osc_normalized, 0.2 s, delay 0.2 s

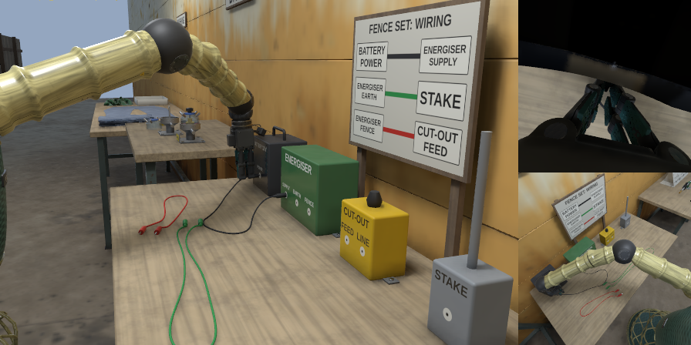R 857 250 882, 6 -2 -100, -10 -99 1, 12. Base. Camera 337 -1139 1235, 37 90 -23, 93 -38 0

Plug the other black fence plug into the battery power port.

[0.015, -0.003, 0.004, 0.000, 0.000, 0.000, 1.00, 0.000, 0.000, 0.000]
